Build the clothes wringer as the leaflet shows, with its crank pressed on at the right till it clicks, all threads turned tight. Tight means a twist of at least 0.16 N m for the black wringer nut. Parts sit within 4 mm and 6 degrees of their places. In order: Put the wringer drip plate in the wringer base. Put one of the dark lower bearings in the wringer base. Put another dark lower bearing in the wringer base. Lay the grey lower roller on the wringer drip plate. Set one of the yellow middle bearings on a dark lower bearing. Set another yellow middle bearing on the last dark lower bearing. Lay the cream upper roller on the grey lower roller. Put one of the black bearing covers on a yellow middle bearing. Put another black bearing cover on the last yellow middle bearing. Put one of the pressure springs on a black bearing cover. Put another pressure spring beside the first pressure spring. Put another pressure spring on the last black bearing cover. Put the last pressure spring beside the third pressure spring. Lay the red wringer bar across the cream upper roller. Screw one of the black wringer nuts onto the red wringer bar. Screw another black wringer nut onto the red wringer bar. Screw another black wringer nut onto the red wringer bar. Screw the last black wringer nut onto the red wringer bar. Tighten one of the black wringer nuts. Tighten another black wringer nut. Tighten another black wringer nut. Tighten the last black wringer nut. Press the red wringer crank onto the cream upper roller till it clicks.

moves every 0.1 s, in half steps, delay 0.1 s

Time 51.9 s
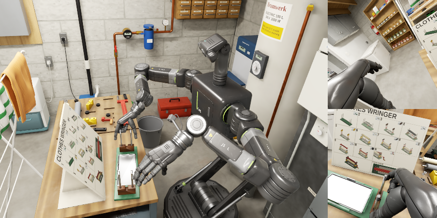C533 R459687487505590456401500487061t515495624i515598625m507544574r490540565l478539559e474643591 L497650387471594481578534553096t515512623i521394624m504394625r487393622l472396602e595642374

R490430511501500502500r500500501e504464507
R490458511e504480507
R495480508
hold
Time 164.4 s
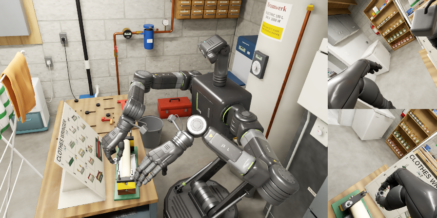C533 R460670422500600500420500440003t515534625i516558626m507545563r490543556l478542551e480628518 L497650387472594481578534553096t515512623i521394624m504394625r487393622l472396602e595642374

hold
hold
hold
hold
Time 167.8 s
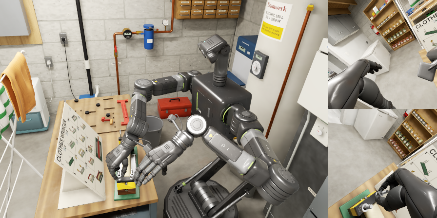C533 R463688418500600500421500439005t516532625i516559626m507545563r490543556l478542551e481638514 L497650387471594481578534553096t515512623i521394624m504394625r487393622l472396602e595642374

Rt500498500i500502500
Rt500495500i499506500m500500502r500499501l500499501
Ri499506500r500499502l501497503
Rt500498500m500499507r500498506l500499504
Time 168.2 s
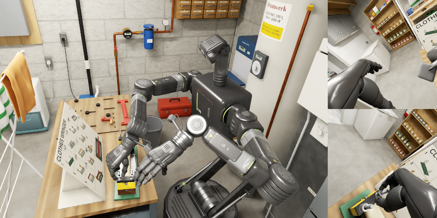C533 R463688418500600500421500439012t516528625i516565626m507545564r490542557l478541552e481638514 L497650387471594481578534553096t515512623i521394624m504394625r487393622l472396602e595642374

Rm500499504r500499504l501498504
R502484503m500499507r500499506l501499506e503486498
R502460503m500500506r500499505l501499504
R501438509t500498500i500501500m500500506l500500503
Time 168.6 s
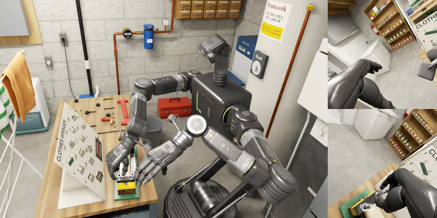C533 R463686418500600500421500439012t516528625i515567626m507543570r490541563l479539557e481637514 L497650387471594481578534553096t515512623i521394624m504394625r487393622l472396602e595642374

R500434516m499500502r500500502
R501444528500502500500l500500501
R501470539500504500500
R499504552500506500500i500500499
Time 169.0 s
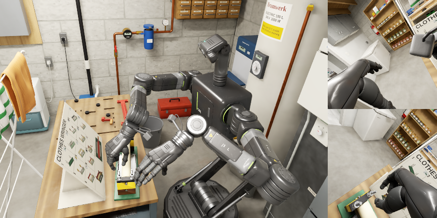C533 R463674422500600499420499440015t516526625i515567626m506543574r490540566l478539559e480631516 L497650387471594481578534553096t515512623i521394624m504394625r487393622l472396602e595642374

R498538562500506500500e472508550
R500552561t499500500
R501546551500504500500
R503530536
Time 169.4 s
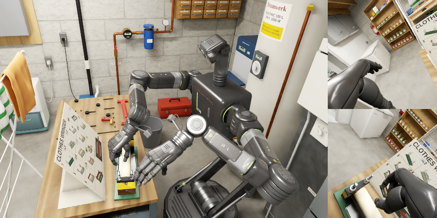C533 R462682433499600499418499442014t515526625i516567625m506543574r490540566l478539559e475632527 L497650387471594481578534552096t515512623i521394624m504394625r487393622l472396602e595642374

R503514517
hold
R501498502
hold
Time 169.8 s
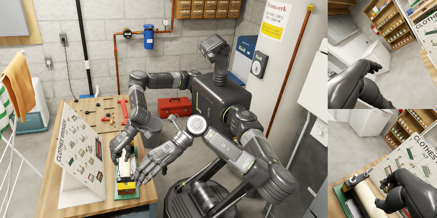C533 R463685436499600499418499443015t515526625i516567625m506543574r490540566l478539559e473634530 L497650387471594481578534553096t515512623i521394624m504394625r487393622l472396602e595642374

hold
B498496503
B496488507
R501496506499500498500 B492479513
B489470518
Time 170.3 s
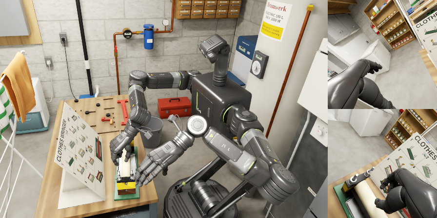C533 R463685436499600500418500442015t515526625i516567625m506543574r490540566l478539559e473634531 L498651387472594481577534553096t515512623i521394624m504394625r487393622l472396602e596642377

R501496509 B486462523
B484455527
B482449531
B480444534
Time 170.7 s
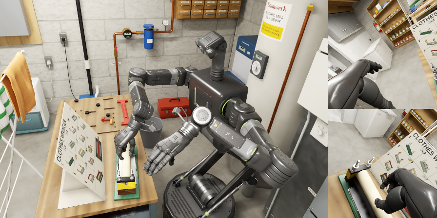C533 R467685446500600499422500437015t515526625i516567625m506543574r490540566l478539559e470634541 L505650400473594479574535558096t515512623i521394624m504394625r487393622l472396602e603642394

B479440537
B478437538
B478434541
B477432542
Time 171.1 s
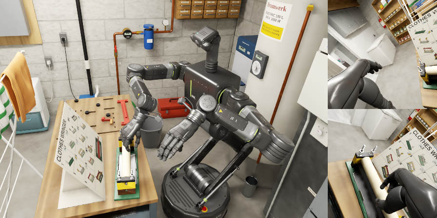C533 R473685460500600500429500429015t515526625i516567625m506543574r490540566l478539559e466634556 L515650418475594476567534566096t515512623i521394624m504394625r487393622l472396602e613642424

B477433540
B477434539
B478437538
B479442536
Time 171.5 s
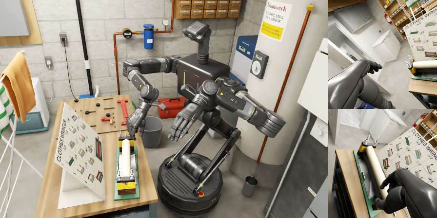C533 R477684481500600499438499421015t515526625i516567625m506543574r490540566l478539559e458633573 L524649444478594472559535573096t515512623i521394624m504394625r487393622l472396602e621642459

B481446533
B483452529
B485458526
B488467521
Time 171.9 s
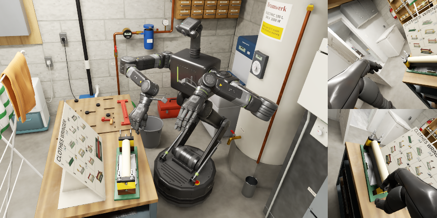C533 R479685493500600500447500415015t515526625i516567625m506543574r490540566l478539559e452634584 L529650462481594471551534579096t515512623i521394624m504394625r487393622l472396602e625642489

B490474516
B493482511
B496491506
hold
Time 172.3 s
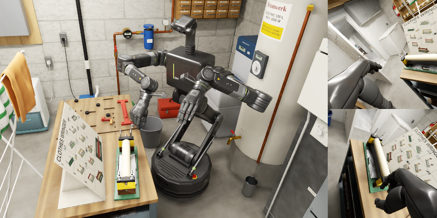C533 R479685502501600499451500413015t515526625i516567625m506543574r490540566l478539559e447634590 L531650472483594470547535581096t515512623i521394624m504394625r487393622l472396602e625642504

hold
hold
hold
hold
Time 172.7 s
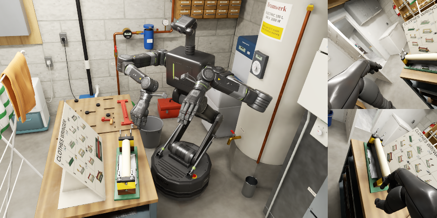C533 R479685501500600500451500413015t515526625i516567625m506543574r490540566l478539559e447634590 L532650472483594470547534582096t515512623i521394624m504394625r487393622l472396602e625642504

hold
hold
hold
R499498505
